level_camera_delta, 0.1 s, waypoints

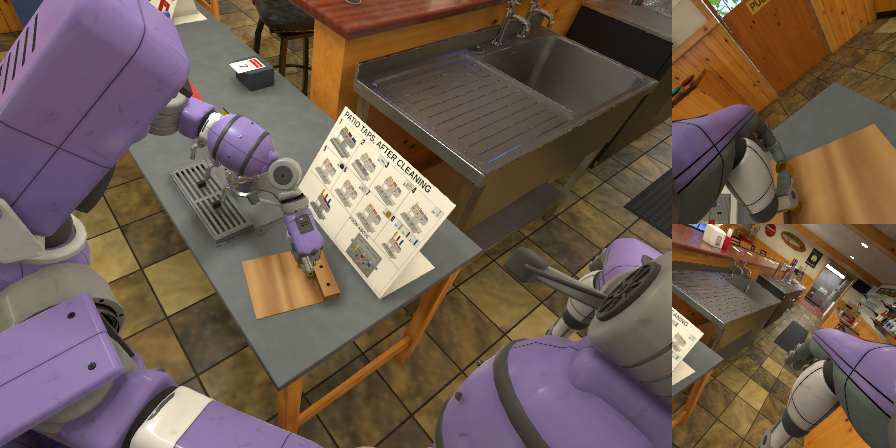R 283 335 209, 12 97 19, 69 -22 69, 96, tips 15 -12 123, 21 106 124, 4 106 125, -12 107 122. L 0 778 553, 5 100 -7, -52 8 85, 4, tips 17 -33 106, 19 -59 108, 6 -44 64, -10 -42 57. Base. Camera 857, 8 75 66, 99 -10 0

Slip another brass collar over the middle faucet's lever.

R499500500500499500500 L431404612501427501496t500497499i501504499m500500500r500502501 B500500500
